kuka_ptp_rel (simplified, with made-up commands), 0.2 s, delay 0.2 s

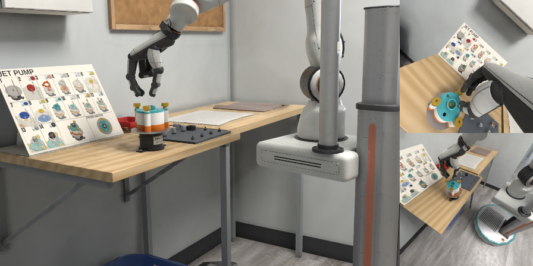R joints -50 -1 113 -40 43 35, 459 399 1037, 3 1 -100, 93 37 3, 25, tips 21 43 176, 33 90 178, 9 90 178, -14 57 93, -30 55 84. Torso joints 462. Base. Camera -777 1357 1174, 71 -68 -18, -70 -72 -2

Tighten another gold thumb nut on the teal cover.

PTP_REL {A1 2.91, A2 1.17, A3 -1.43, A4 14.29, A5 -0.77, A6 -20.80}
GRIP(25.1)
